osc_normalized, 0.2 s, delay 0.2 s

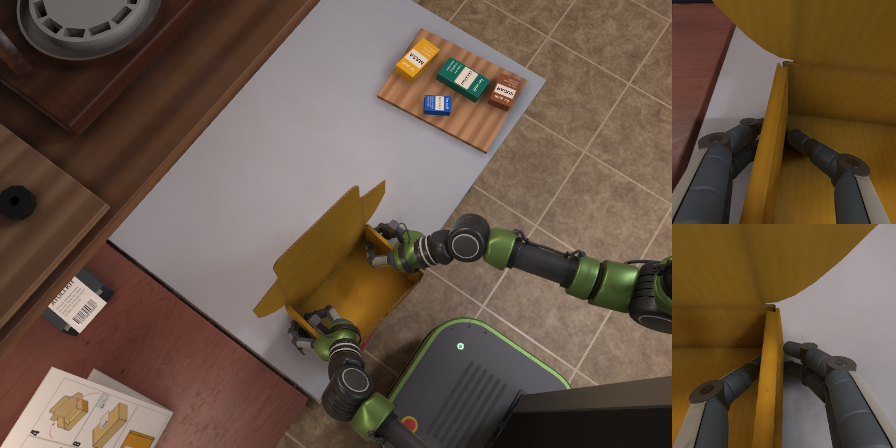R 474 -109 775, 69 -6 -72, -6 -100 3, 11, tips 0 -21 144, 12 8 147, -12 6 145. L 492 126 771, 72 0 -70, -7 -99 -7, 12, tips 0 13 143, 12 -17 147, -12 -16 145. Base. Camera 330 244 1994, 18 -26 -95, -81 -59 0

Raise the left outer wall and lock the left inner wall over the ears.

[0.000, -0.001, 0.003, 0.000, -0.001, -0.007, 0.55, 0.000, 0.018, 0.001, 0.000, 0.000, 0.000, 0.000, 0.000, 0.000, 0.008, 0.003, 0.001, -0.018, 0.000, -0.004, 0.72, 0.000, 0.000, 0.000, 0.000, 0.000, 0.000, 0.000, 0.000, 0.000, 0.000, 0.000, 0.000]
